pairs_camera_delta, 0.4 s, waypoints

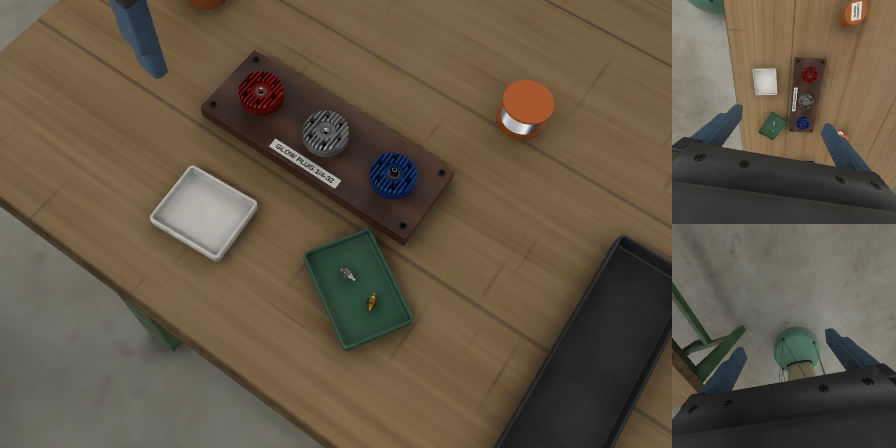R -474 324 259, -3 41 91, -65 69 -33, 110. L -78 -147 476, -3 41 91, 71 -63 31, 110. Camera 619, 3 -41 -91

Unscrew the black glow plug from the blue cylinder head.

R: position x=+0 y=+0 z=+0 rotation rx=+0.0 ry=+0.0 rz=-0.1 | L: position x=+41 y=+19 z=+31 rotation rx=-1.0 ry=+16.5 rz=+36.0 grip=-40
